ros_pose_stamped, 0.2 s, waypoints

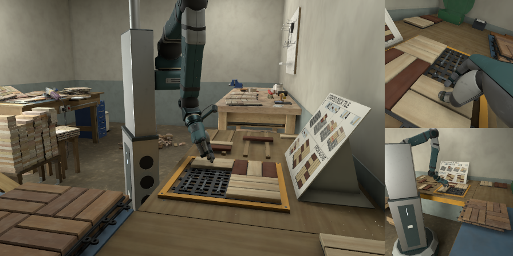R 64 -423 50, 38 -27 -89, -58 -82 0, 5, tips 15 32 123, 16 60 124, 6 44 73. Base. Camera -356 -1254 366, 38 90 -22, 92 -39 0
pose: {position: {x: 0.0641, y: -0.4233, z: 0.0497}, orientation: {x: 0.926, y: -0.295, z: 0.226, w: 0.072}}
gripper: {position: 0.0052}
thumb: {thumb_x: 0.0154, thumb_y: 0.0316, thumb_z: 0.1232}
index: {index_x: 0.0157, index_y: 0.0601, index_z: 0.1242}
middle: {middle_x: 0.0061, middle_y: 0.0436, middle_z: 0.0732}
base: {forward: 0.0000, left: 0.0000, turn_left: 0.000}

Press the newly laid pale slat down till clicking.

pose: {position: {x: 0.0640, y: -0.4235, z: 0.0466}, orientation: {x: 0.926, y: -0.295, z: 0.226, w: 0.072}}
gripper: {position: 0.0000}
thumb: {thumb_x: 0.0159, thumb_y: 0.0350, thumb_z: 0.1221}
index: {index_x: 0.0162, index_y: 0.0578, index_z: 0.1231}
middle: {middle_x: 0.0063, middle_y: 0.0436, middle_z: 0.0725}
base: {forward: 0.0002, left: 0.0000, turn_left: 0.000}
